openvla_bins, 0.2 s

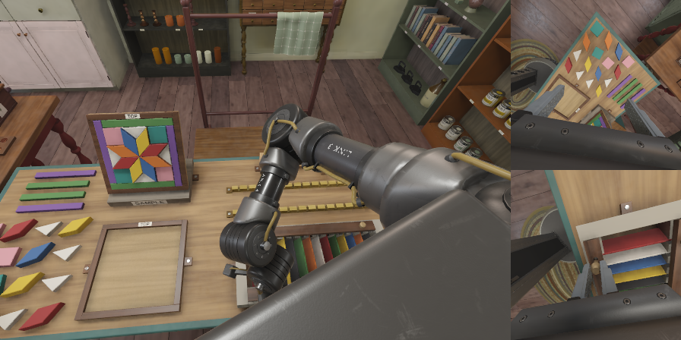R 24 314 650, -3 60 80, -8 -80 60, 17. L -694 46 406, -2 61 79, -56 -66 50, 110. Camera 803, 3 -60 -80

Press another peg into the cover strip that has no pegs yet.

127 130 132 128 128 128 0 128 128 128 128 128 128 255
